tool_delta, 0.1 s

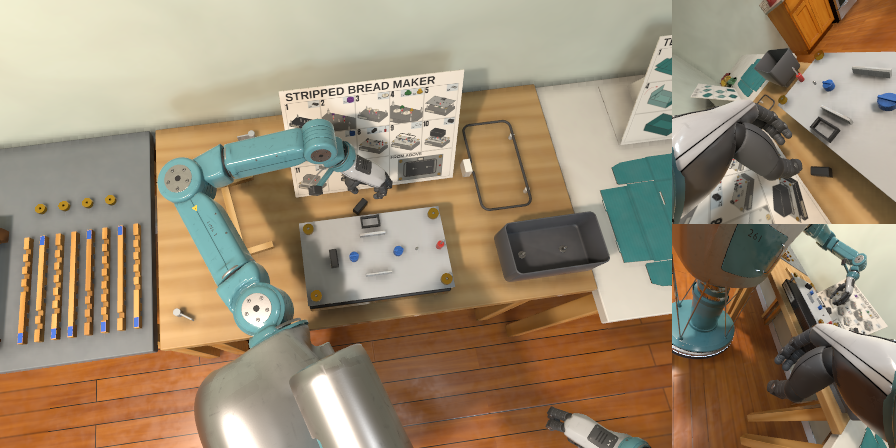R 451 1054 -84, 0 100 0, -75 0 67, 26, tips 15 26 124, 24 68 126, 7 67 125. L 67 1052 433, 0 100 0, -100 0 9, 35, tips 15 -22 124, 24 -72 125, 6 -72 125. Base. Camera 1195, 0 95 32, 100 0 0

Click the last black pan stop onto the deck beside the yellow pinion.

R500500500t500499500i500500500m500500500 L499501509500500508490t501495500i500501500m500503500 B500500500
